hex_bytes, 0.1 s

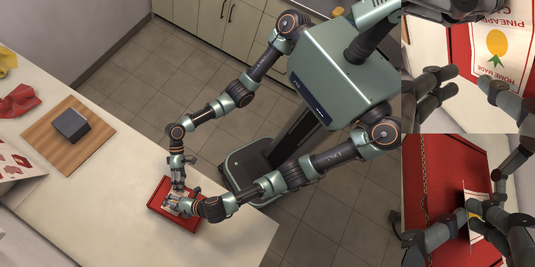R 6 1136 295, 13 55 -82, -37 -74 -56, 0, tips 0 -8 145, 12 5 146, -12 6 146. L -34 1128 225, -66 72 20, 63 68 -37, 20, tips 0 19 146, 12 -18 147, -12 -18 147. Base. Camera 1244, 7 90 43, 100 -8 0

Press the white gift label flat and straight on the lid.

800800800800800800FFF800800800800800800800800800800800800800800800D80800800800800800800800800800800800800
